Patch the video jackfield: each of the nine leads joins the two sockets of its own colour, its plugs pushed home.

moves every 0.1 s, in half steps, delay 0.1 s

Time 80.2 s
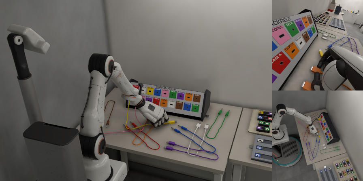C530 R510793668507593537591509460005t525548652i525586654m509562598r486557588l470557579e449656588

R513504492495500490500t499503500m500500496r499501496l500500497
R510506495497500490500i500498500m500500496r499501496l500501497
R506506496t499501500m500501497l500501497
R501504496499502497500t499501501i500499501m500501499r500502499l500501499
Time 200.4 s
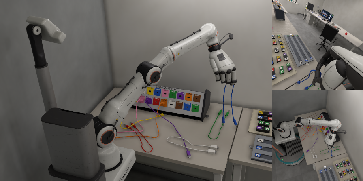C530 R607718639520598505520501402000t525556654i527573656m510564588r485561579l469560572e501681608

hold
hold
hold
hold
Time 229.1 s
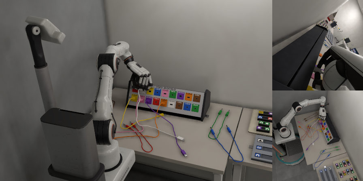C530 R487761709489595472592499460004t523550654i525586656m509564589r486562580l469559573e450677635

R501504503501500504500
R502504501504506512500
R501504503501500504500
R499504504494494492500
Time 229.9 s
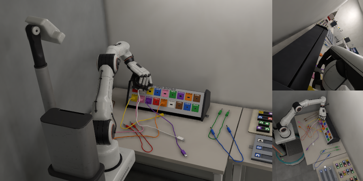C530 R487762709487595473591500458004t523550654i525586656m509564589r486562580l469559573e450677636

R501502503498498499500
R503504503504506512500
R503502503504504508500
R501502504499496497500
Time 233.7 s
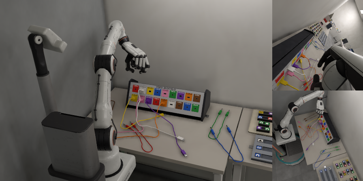C530 R483727699488595471592499460017t524540654i525593656m509562606r486557594l470556585e447676623

R501532496e500542500
R501524498e501542503
R501512498e501526503
hold
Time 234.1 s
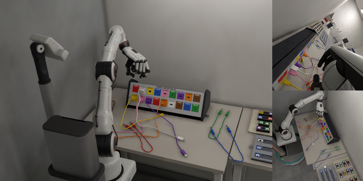C530 R483734699489595471592499460017t524540654i525593656m509562606r486557594l470556585e447684624

hold
hold
hold
R507502487503508499500
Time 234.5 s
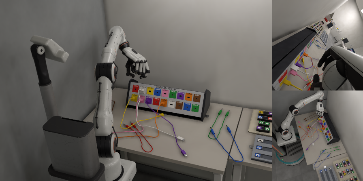C530 R483734699488595471592499460017t524540654i525593656m509562606r486557594l470556585e447684624

R515506476505516498500
R530510457508530494500
R543518439510544491500
R554528419511554487500
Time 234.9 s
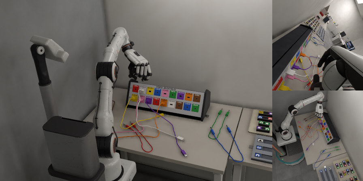C530 R487736693487597478583498445017t524540654i525593656m509562606r486557594l470556585e449681620

R560536409512560483500
R563544406509562482500
R563548406505560480500
R560552407504556478500
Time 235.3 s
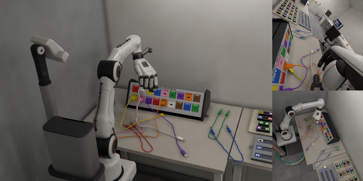C530 R502746672494600493545496411017t524540654i525593656m509562606r486557594l470556585e455673606

R558552408504554478500
R558556408502552477500
R557558410500552475500
R556560414501550473500
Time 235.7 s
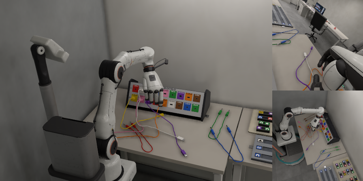C530 R514757655507600495511495401017t524540654i525593656m509562606r486557594l470556585e457671601

R555562415501548473500
R553564417504548472500
R549566420506546470500
R544560429506542472500
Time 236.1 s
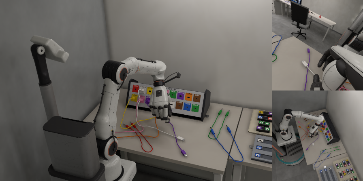C530 R529774635528596492469501405017t524540654i525593656m509562606r486557594l470556585e463671597

R538552439504538476500
R525538458505528480500
R514522473505516487500
R505508487502508494500
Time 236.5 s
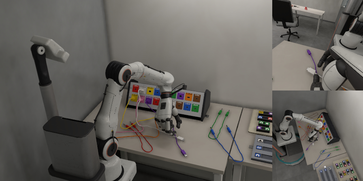C530 R536782626539591488450510414017t524540654i525593656m509562606r486557594l470556585e466671596

R501500496
hold
hold
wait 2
R497498501
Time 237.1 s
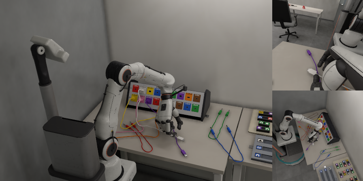C530 R536783625540591487448511415017t524540654i525593656m509562606r486557594l470556585e467671596

hold
hold
hold
R508512490502486501500
R516526480502474501500
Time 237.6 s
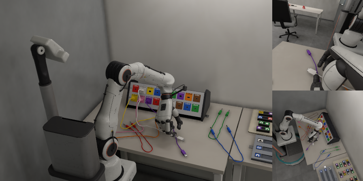C530 R536783625540591487448511415017t524540654i525593656m509562606r486557594l470556585e467671596

R514538479501476498500
R509544486501484498500
R504536495500492500500
R501520498
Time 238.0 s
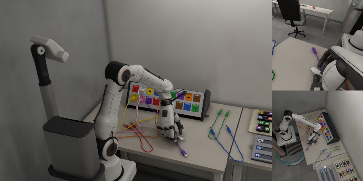C530 R539791622542591495463512408017t524540654i525593656m509562606r486557594l470556585e466671595

R498506499
Ri499500501
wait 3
Rt501505500i500496501
hold
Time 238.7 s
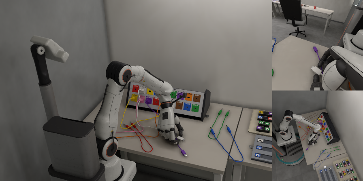C530 R539793622541591494464511407016t524540654i525593656m509562606r486557594l470556585e467671595

Ri500496501
Rt500502500i500496501
Rt500502500i500496501
Rt499502500i500496501
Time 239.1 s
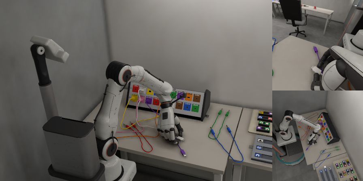C530 R539793622541591494464511407010t525545655i525589656m509562606r486557594l470556585e467671595

Rt499497500i500495500
Rt500501499i500498499m500500499r500500499l501500499
Rt501507497i501494497m500500496r500500496l501500497
R502504501t502512496i502491496m500499495l501500496
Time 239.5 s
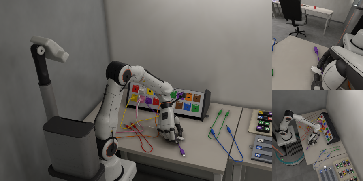C530 R539793622541591494464511407009t524544655i525585656m509562605r486557594l470556585e467671595

Rm500500495r500500496l501500496
Rt501509497m500500495r500500496l501501496
Rm500500496r500500496
Rt501509497m500500496r499501496l500501497
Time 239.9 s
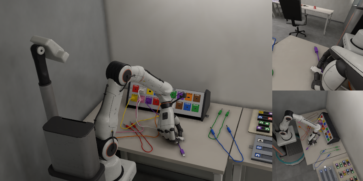C530 R539793622541591494464511407005t524547654i526585656m509562599r486557588l471556580e467671596

Ri501491496m500500496r499501496l500501497
R501500498t502514494i502486494m500500496r500501496l500501497
R501496498t502515494i502485493m500500496r500501496l500501497
R499484502502496501500m500501497l500501497
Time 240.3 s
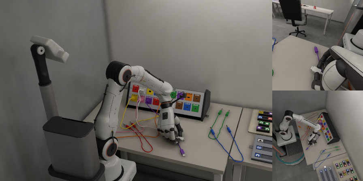C530 R539793622541591494464511407004t524548654i526585656m509562593r486558583l470558575e467671595

R498468506501492503500t502515494i503484493m500501497r499502498
R496452518498482506500t501511496i502488495m500502498r499502498l500501498
R492444535496466511500t502509497i502490496m500501498
R485442554497450516500t502511496i502489495r500502499
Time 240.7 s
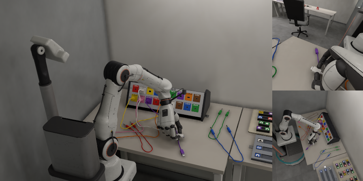C530 R539787624539592497470510405005t524548654i525585657m509563589r486560580l469559572e464669593

R482444570495438520500t502512495i502487494
R478442586495430521500t502514494i503486493
R478444592495428520500t502516493i503485492
R477446596496424518500
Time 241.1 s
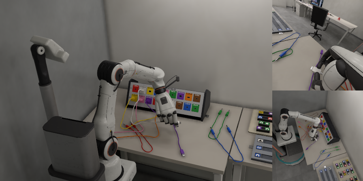C530 R534774639524597508514505401005t524548654i525584657m509564588r486561579l469560572e457667589

R476452591494424517500m500500501
R480464586490426516500
R485482578488428517500
R490502564488436517500
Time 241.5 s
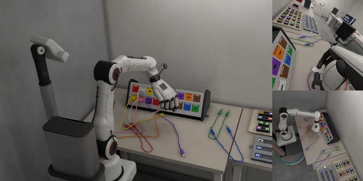C530 R527764662502600509570504428005t524548654i525585657m509564589r486561579l469560572e454666590

R495514549488448515500
R499518532492466510500
R504518518496482505500
R504512508499492502500
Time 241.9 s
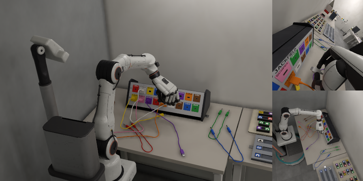C530 R526767671491600498589507455005t524548654i525585657m509564589r486561579l469560572e456668595

Rt502514494i502486493
R501498498t502509496i502490495m500500499r499500499
Rt501506497i501493496
hold
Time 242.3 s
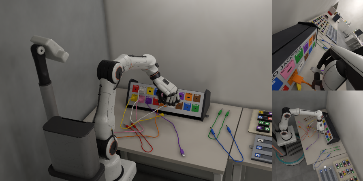C530 R526768672491600497590507457005t524548654i525585657m509564589r485561579l469560572e456669595

hold
Ri501493497
hold
hold
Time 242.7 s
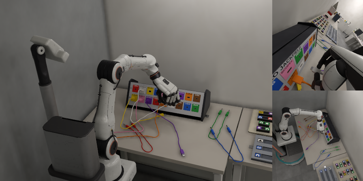C530 R526768672491600498590507457006t524547654i525584657m509564588r485561579l469560571e456669595

R507508511496498505500
R513516524491494507500
R515522531488492509500
R513520528489492507500t501508497m500500501
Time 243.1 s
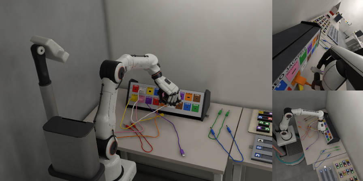C530 R528771676486599491591509460006t524547654i525584657m509564588r485561579l469560571e460672602

R507512515494496504500
Rt501507498
hold
R501498498
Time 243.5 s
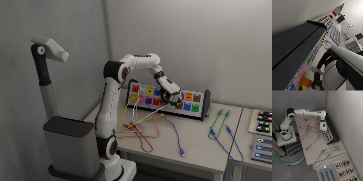C530 R529773678484598488592510461006t524547654i525584657m509564589r485561579l469560571e462674606

hold
hold
R502502505
R505506510499500502500
R504506512
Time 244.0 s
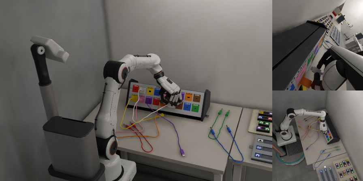C530 R529773679485598489592510461006t524547654i525584657m509564589r485561579l469560571e462675606

R505504510
Rt502507497
Rt503509497i502492496l500500501
Rt503511496i502490495
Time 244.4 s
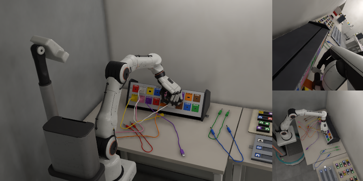C530 R530774681484598488592511461006t523547654i525585657m509564589r485561579l469560571e463676609

Rt503512495i502489494
Rt503514494i502487493l501500500
Rt504518492i503483491r500500501
Rt506527486i506475484l501500501
R499502502t506528485i506473483
Rt506529485l501500500
R499504504r500500499
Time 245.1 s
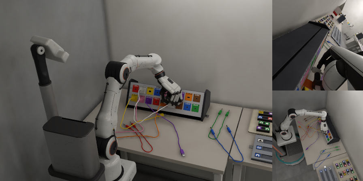C530 R530774681484598488592511461005t523548654i525585657m509564589r485561580l468559573e464677609

R500504506
R500506506
hold
hold
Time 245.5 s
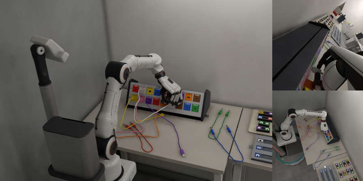C530 R531774681484598489591511461005t522548654i525585657m509564589r485561579l469559572e464677609

R498506506496500494500
R495506507495502490500
R498506506500508500500
R499506504503510510500
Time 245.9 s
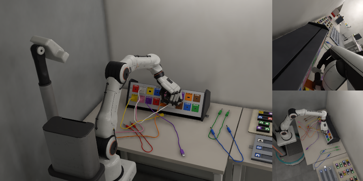C530 R531774682487598487591506460005t522549654i525585657m509564589r485561579l469559572e463677610

R499506504499502502500
R498506506494494492500
R498506506499498497500
R500508506505506510500
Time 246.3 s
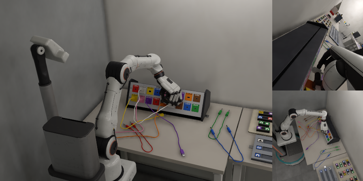C530 R530774682488598487591506458004t522549654i525585657m509564589r485561579l469559572e463678611

R500508506501500503500
R497506508494492492500
R498506506498498499500
R501508504504506512500
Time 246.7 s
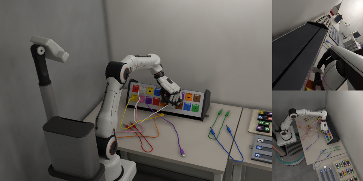C530 R530774682488598487591506458004t522549654i525585657m509564589r485561579l469559572e464678611

R501506503504504508500
R499506504499498497500
R496506505498496495500
R498506506498498499500
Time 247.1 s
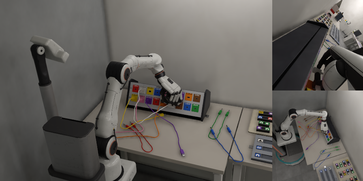C530 R531775682485598489590509456005t522549654i525585657m509564589r485561579l469559572e464678611

hold
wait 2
R501506504
hold
R498506506
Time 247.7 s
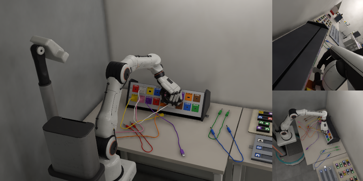C530 R531775682486598488590508457005t522549654i525585657m509564589r485561579l469559572e464678611

R500508506
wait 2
R499508508
hold
R500508506
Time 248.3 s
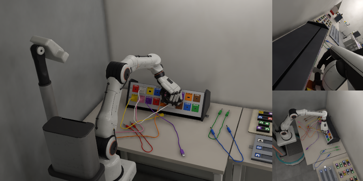C530 R531775683486598488590508457005t522549654i525585657m509564589r485561579l469559572e464678612

hold
hold
R499508508
R501510509
hold
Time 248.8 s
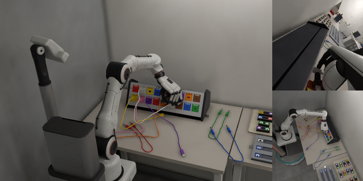C530 R531775683486598488590508457005t522549654i525585657m509564589r485561579l469559572e464678612

R500510511
hold
hold
hold
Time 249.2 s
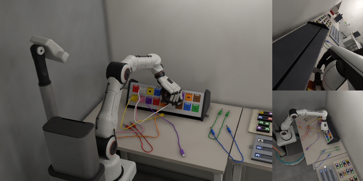C530 R531775683486598488590508457004t521549654i525585657m509564589r485561579l469559572e464679612

hold
Rt503515493i503484492
R500508506t501500500i500499500
R498506506t500499500i500501500
R497502503t501498500i500502500
R496494499t500497500
R497486497t500496500i500502499
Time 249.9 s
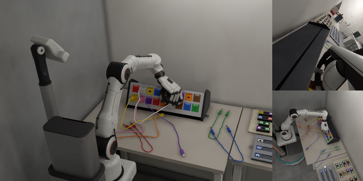C530 R531775684485598488590508457007t521547654i525588657m509564589r485561579l469559572e464679612

R494472494501502498500
R488460487505506493500t500499500
R471448479508514488500t501500501m500499505r500499502l500499502
R449444469512522483500t502500501m500498510r500497509l501497507
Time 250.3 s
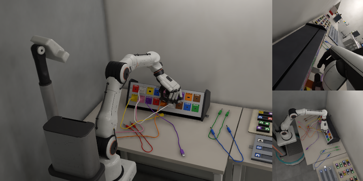C530 R530770683487599490589507455011t521544654i525590657m509564589r485561579l469559572e463677610

R425448459517528481500t503500501m500498511r500499507l501498505
R405458452519532481500m499500508r500499504l502497505
R391474447518532485500m499500506r500500503l501498504
R386492445515532488500l501498504
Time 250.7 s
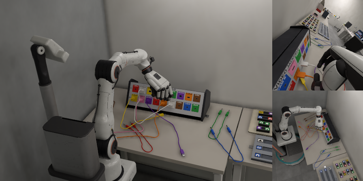C530 R512759674502600507577502436010t524544655i525590657m509562602r486558587l470555579e449666590

R386514445512528491500r500500503
R389532448511522493500r500500503l501500502
R396552451506518494500m500501501r500500503
R405568456502514494500l500501502
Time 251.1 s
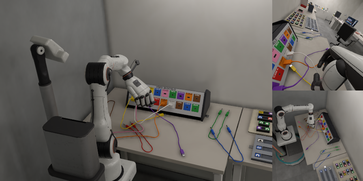C530 R491761664512598515565504424010t524544655i525590657m508561604r486558591l470554583e444663580

R425574465499508496500r500499502
R442572471499504497500m500500501
R462556480498502499500
R478536490
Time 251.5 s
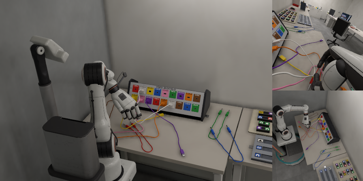C530 R474778656520597516559501420010t524544655i525590657m509562605r486557594l469555585e441664582

R491516495
hold
hold
hold
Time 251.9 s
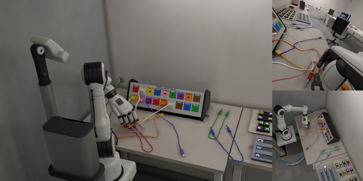C530 R472781655519597515559501419010t524544655i525590657m509562605r486557594l469555585e440664583

R501512498498498499500
R501526496498496499500
R502538494500494500500
R502542494
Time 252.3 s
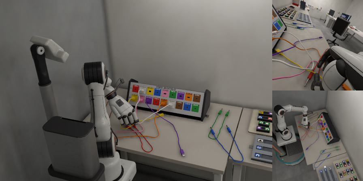C530 R472785655519597515561500421010t524544655i525590657m509562605r486557594l469555585e440664585

R501532496
R501518498499498502500
R501506498
hold
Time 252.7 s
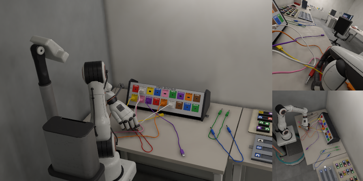C530 R472791654519597515562500422010t524544655i525590657m509562605r486557594l469555585e440665588

hold
hold
Rt500505500i500495500
hold
Ri500495500
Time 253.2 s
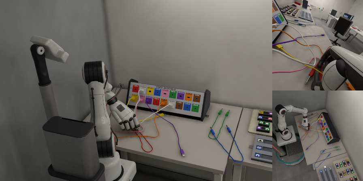C530 R472791654518597515562500422009t524545655i525589657m509562605r486557594l469555585e440665588

Rt500502500i501495500
Rt500502500i501494500
Rt500503500i501494500
Rt500503500i500494500
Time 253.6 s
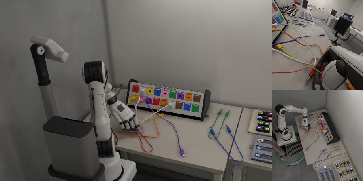C530 R472791654518597515562500422000t524550655i526582657m509562605r486557594l469555585e440665588

Rt500504500i500494500
Rt500504500i500494500
Rt500504500i501494499
Rt500505499i501494498
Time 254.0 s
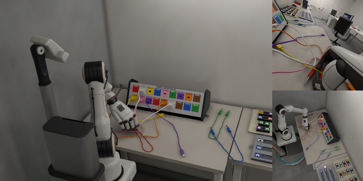C530 R472791654518597515562500422000t524554656i526577658m509561605r486557594l469555585e440665588

Rt500506499i501494498
Rt500503498i501495497
Rt501507496i502491495m500500496r500500496l501501497
Rt501511493i502487492l501501496
Rt501512494m500500495r500500496
Rm500500495r500500496l501501496
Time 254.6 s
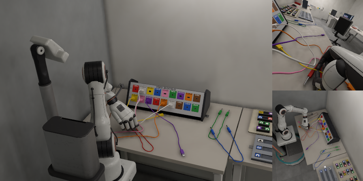C530 R472791654518597515562500422000t525555655i526574657m509562602r486557591l470556582e440665588

Rr500500496
Rm500500496r500501496l501501497
R501496498m500500496r500501496l500501497
R499492497m500500496r500501496l500501497
